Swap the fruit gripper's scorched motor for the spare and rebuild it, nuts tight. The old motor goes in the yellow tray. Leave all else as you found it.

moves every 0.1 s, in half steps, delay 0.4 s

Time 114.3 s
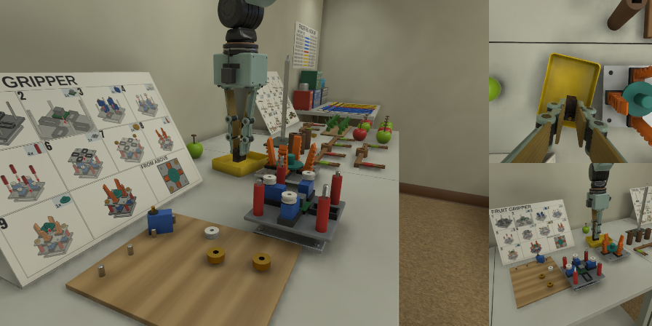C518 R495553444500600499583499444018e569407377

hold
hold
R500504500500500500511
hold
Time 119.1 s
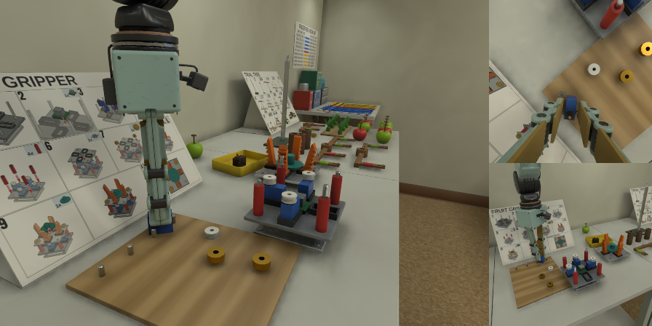C518 R463556358500600500529500404030e545392327

hold
hold
hold
hold
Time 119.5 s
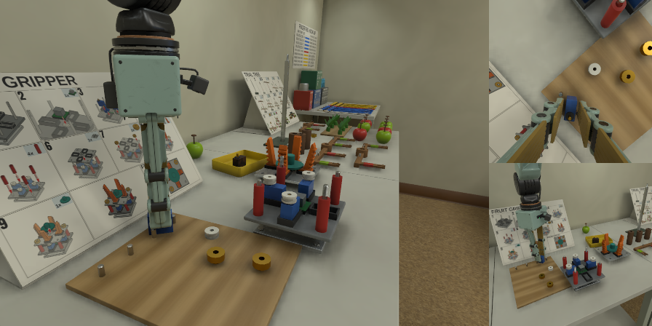C518 R463556358500600500529500404030e545392327

hold
R500498500500498500500
R500488500500496500500
R501472498500490500500
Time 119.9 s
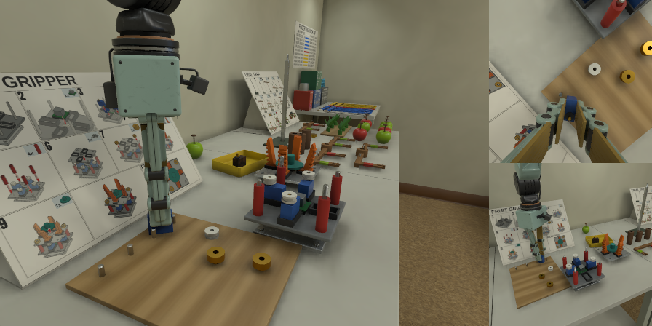C518 R463556358500600500529500404018e545392327

R507444501500468500500
R517422501498442499500
R539410503498426499500
R559416503500420497500
R577432503500420497500
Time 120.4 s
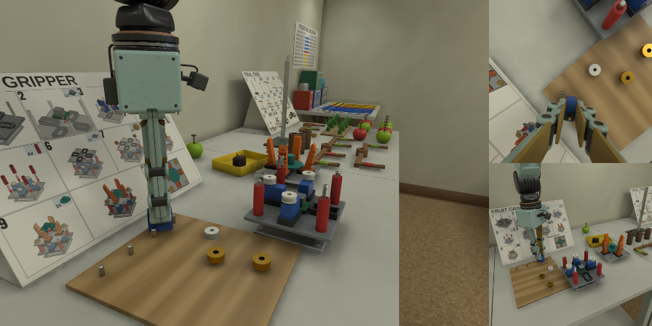C518 R464553358499600500534500406018e547388326

R588446502498422496500
R597466503499424494500
R600474506499424494500
R603484506499422494500
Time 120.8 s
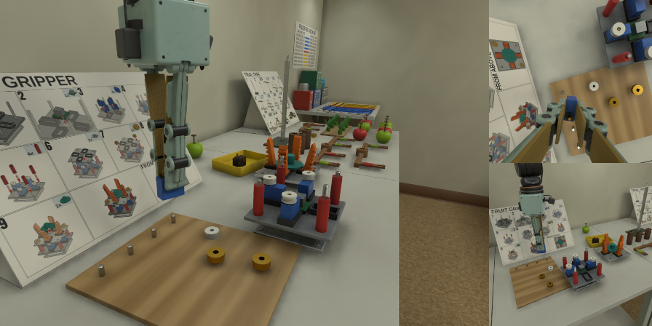C518 R472536359498600501577502437018e558371325

R606492505499422494500
R604498504499422494500
R603504503499422494500
R602512504499424494500
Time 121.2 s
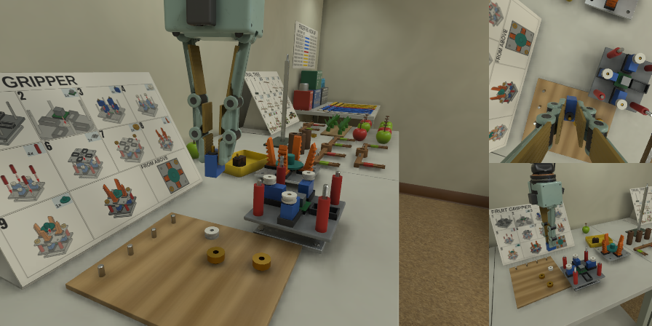C518 R492529359498600501599502488018e570357326

R602524504498424496500
R596536505500424497500
R576550504500428497500
R553562501501436496500
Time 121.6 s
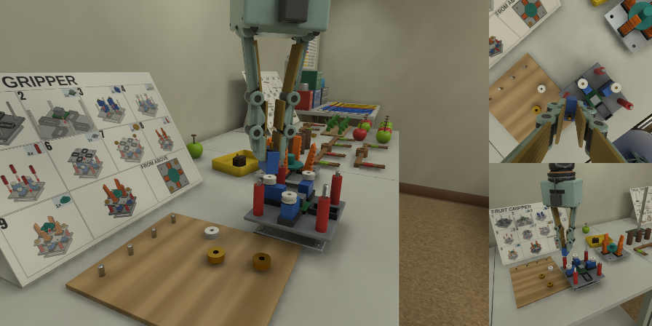C518 R514528360498600500590501543018e579349328

R527558501501458496500
R510540500500480497500
R501518498501494498500
hold
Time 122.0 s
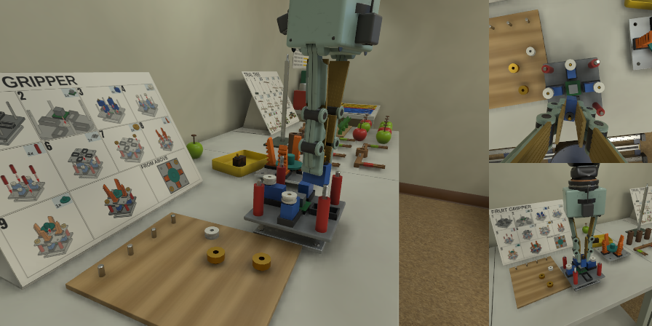C518 R531537361498600500556501583018e581350334

hold
hold
hold
R500500503
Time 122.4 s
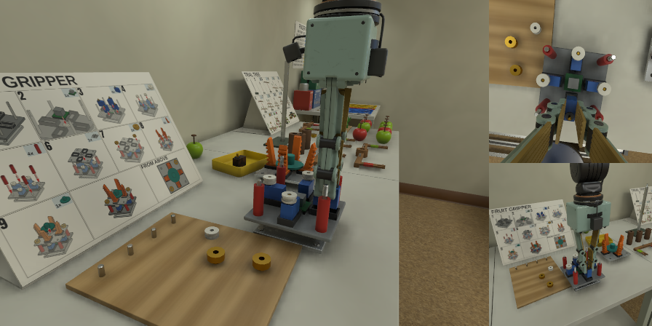C518 R533544361500600500544500590018e578354335

R500502503500502500500
R500506500
R500508500
R500510500
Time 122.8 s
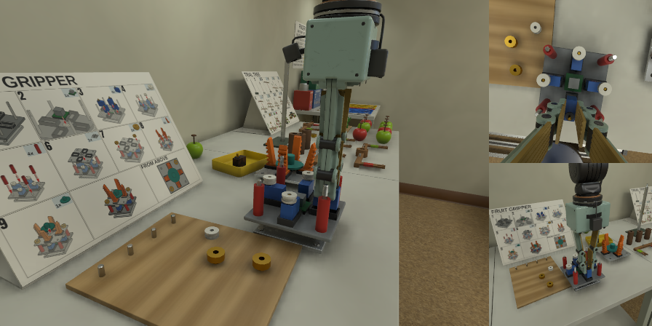C518 R533544361500600500544500590018e578353335

R500510500
R500510500
R500510500
R500510500
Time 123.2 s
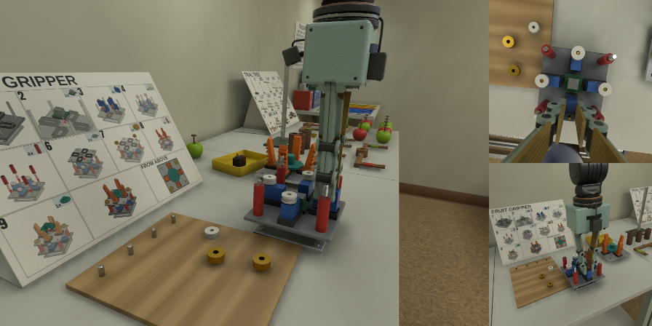C518 R533546362500600500545500589018e577355336

R502510501
hold
hold
R500502500
